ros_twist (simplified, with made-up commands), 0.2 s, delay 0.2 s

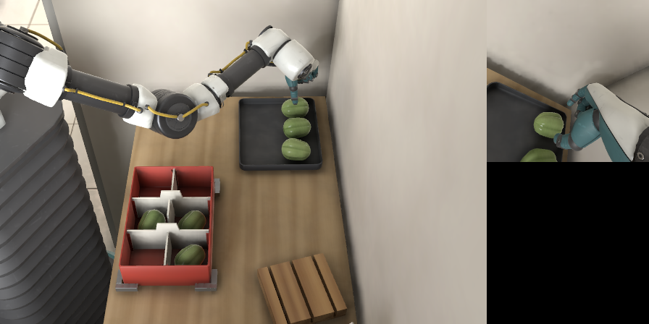R 586 -497 95, 10 -6 -99, 94 33 8, 40, tips 15 9 124, 15 84 125, 6 43 74, -10 40 66, -21 39 60. Base. Camera -517 -970 1140, 58 33 -74, 50 -87 0

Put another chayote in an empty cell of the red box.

twist: {linear: {x: -0.001, y: -0.001, z: -0.077}, angular: {x: 0.00, y: 0.01, z: 0.06}}
gripper: {position: 0.040}
thumb: {thumb_x: 0.000, thumb_y: 0.000, thumb_z: 0.000}
index: {index_x: 0.000, index_y: 0.000, index_z: 0.000}
middle: {middle_x: 0.000, middle_y: 0.000, middle_z: 0.000}
ring: {ring_x: 0.000, ring_y: 0.000, ring_z: 0.000}
little: {little_x: 0.000, little_y: 0.000, little_z: 0.000}
cmd_vel: {linear: {x: 0.000, y: 0.000}, angular: {z: 0.00}}
